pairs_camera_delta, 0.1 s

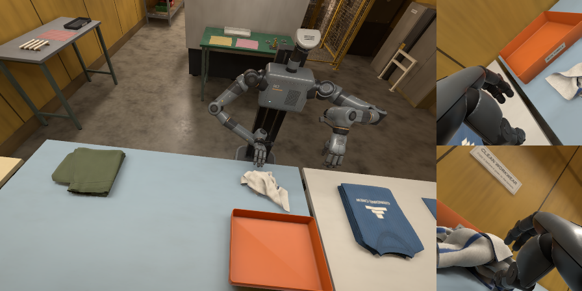R 237 109 1136, -22 97 -14, -5 -16 -99, 45, tips 17 16 124, 26 78 125, 6 78 124, -15 78 121. L 518 66 959, -9 67 73, 18 -71 68, 55, tips 16 -11 123, 27 -83 124, 6 -83 124, -16 -82 121. Base. Camera 959, 8 -67 -74

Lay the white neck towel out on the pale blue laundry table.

R: position x=-5 y=+8 z=-6 rotation rx=-4.6 ry=-1.4 rz=-0.2 grip=-1 thumb thumb_x=+0 thumb_y=+0 thumb_z=+0 index index_x=+0 index_y=-1 index_z=+0 middle middle_x=+0 middle_y=+0 middle_z=+0 ring ring_x=+0 ring_y=+0 ring_z=+0 | L: grip=-1 thumb thumb_x=+0 thumb_y=+0 thumb_z=+0 index index_x=+0 index_y=+0 index_z=+0 middle middle_x=+0 middle_y=+0 middle_z=+0 ring ring_x=+0 ring_y=+0 ring_z=+0 | base forward=+0 left=+0 turn_left=+0.0
